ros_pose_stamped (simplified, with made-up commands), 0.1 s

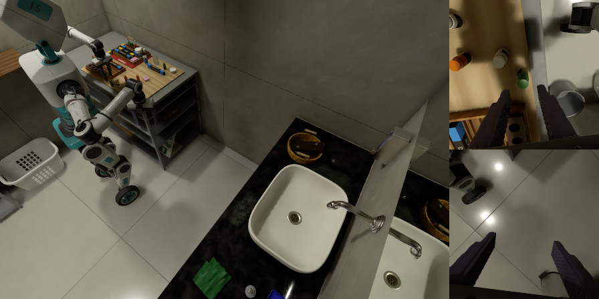R 278 -470 1033, 0 0 -100, 74 -67 0, 87. L 353 249 926, -3 17 -98, -98 -18 0, 41. Base. Camera -34 -1420 2007, 42 43 -80, 73 -68 1
right_pose: {position: {x: 0.2779, y: -0.4703, z: 1.0331}, orientation: {x: -0.915, y: -0.404, z: 0.000, w: 0.002}}
right_gripper: {position: 0.0865}
left_pose: {position: {x: 0.3532, y: 0.2493, z: 0.9262}, orientation: {x: -0.766, y: 0.637, z: 0.067, w: 0.056}}
left_gripper: {position: 0.0413}
base: {forward: 0.0000, left: 0.0000, turn_left: 0.000}

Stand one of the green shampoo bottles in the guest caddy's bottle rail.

left_pose: {position: {x: 0.3536, y: 0.2491, z: 0.9217}, orientation: {x: -0.766, y: 0.636, z: 0.067, w: 0.056}}
